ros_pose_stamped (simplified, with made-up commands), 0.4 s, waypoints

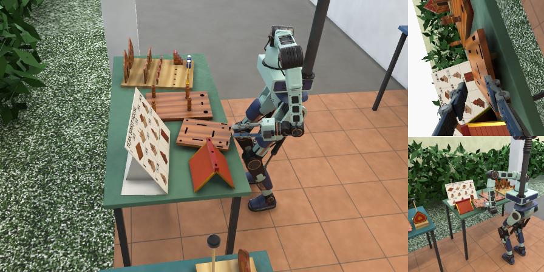R 293 306 811, 93 -30 -23, -22 7 -97, 37. Base. Camera 702 1646 1903, -14 -76 -63, -99 15 4
pose: {position: {x: 0.2926, y: 0.3062, z: 0.8113}, orientation: {x: -0.462, y: 0.633, z: -0.504, w: 0.363}}
gripper: {position: 0.0375}
base: {forward: 0.0000, left: 0.0000, turn_left: 0.000}

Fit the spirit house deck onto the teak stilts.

pose: {position: {x: 0.2951, y: 0.3070, z: 0.7930}, orientation: {x: -0.464, y: 0.636, z: -0.500, w: 0.361}}
gripper: {position: 0.0295}
base: {forward: 0.0000, left: 0.0002, turn_left: 0.000}
